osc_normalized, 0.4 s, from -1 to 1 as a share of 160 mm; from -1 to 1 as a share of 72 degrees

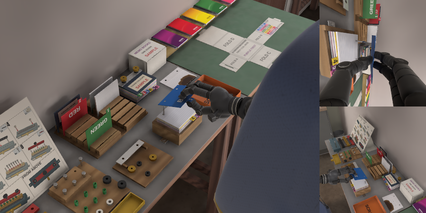R 629 -141 964, 91 32 -27, 24 10 96, 0, tips 0 -10 175, 15 8 177, -15 8 177. Base. Camera -296 657 2028, 59 -44 -67, -59 -81 0

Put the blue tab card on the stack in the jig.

[-0.001, 0.001, -0.043, 0.010, 0.000, -0.011, 1.00, 0.000, 0.000, 0.000, 0.000, 0.000, 0.000, 0.000, 0.000, 0.000, 0.000, 0.000, 0.000]
